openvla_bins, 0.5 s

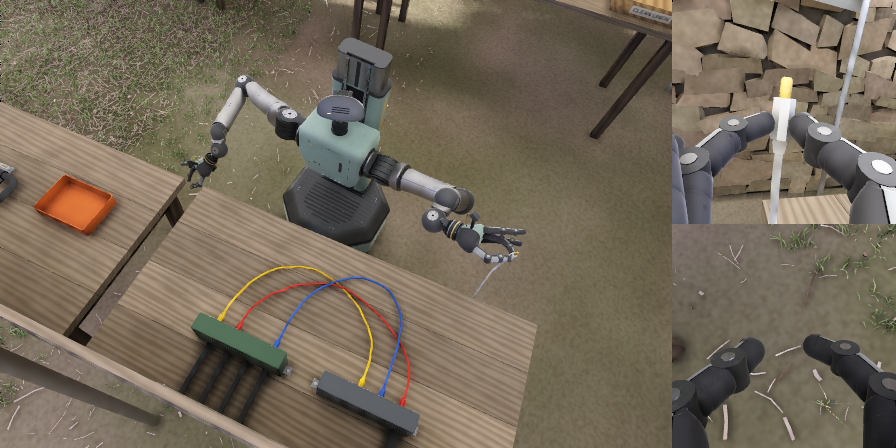R -685 -198 2091, -68 60 43, -43 -80 42, 25, tips 0 -22 145, 23 102 129, 0 21 147, -23 101 131. L 481 86 1240, 78 42 -47, -62 61 -49, 8, tips 0 12 145, 23 -83 144, 0 -13 146, -23 -77 145. Base. Camera 2148, 6 -50 -86

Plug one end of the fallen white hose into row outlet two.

128 128 128 128 128 128 50 128 128 128 128 128 128 128 128 128 128 128 128 128 128 128 128 128 128 0 128 128 128 128 128 128 128 128 128 128 128 128 128 128 128
